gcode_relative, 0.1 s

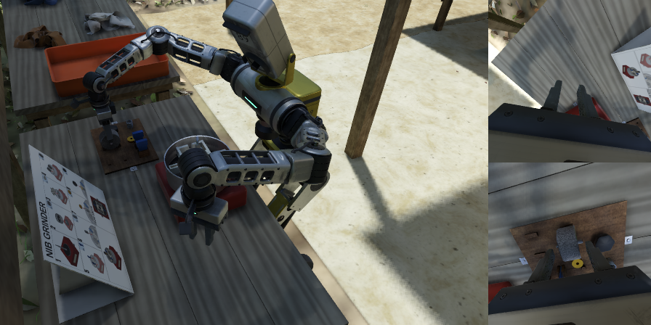R 531 -329 83, 0 0 -100, -8 -100 0, 60. L 500 410 281, 0 0 -100, 58 -82 0, 30. Base. Camera 709 898 990, -40 -62 -68, -86 52 3

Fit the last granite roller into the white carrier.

T1 G91 G1 X0.2 Y-0.6 Z0.1
